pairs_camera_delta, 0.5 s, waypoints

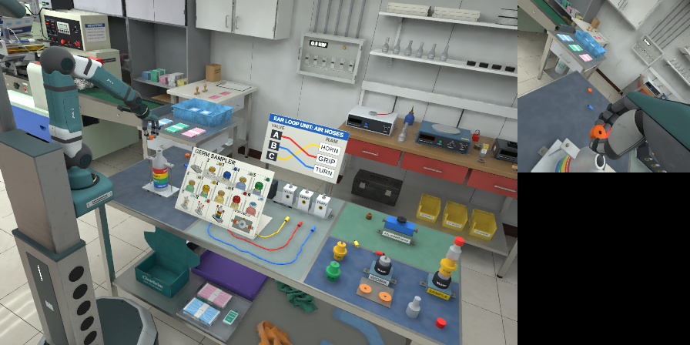R -514 -176 1642, -9 88 47, 45 -38 81, 19, tips 15 27 124, 24 61 126, 6 61 125. Base. Camera 1786, 9 -88 -47

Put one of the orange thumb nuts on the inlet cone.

position x=+95 y=+57 z=-33 rotation rx=-1.3 ry=+13.2 rz=+6.3 grip=-15 thumb thumb_x=+3 thumb_y=+16 thumb_z=-4 index index_x=-2 index_y=-10 index_z=-3 middle middle_x=+0 middle_y=-5 middle_z=-2 | base forward=+0 left=+0 turn_left=+0.0
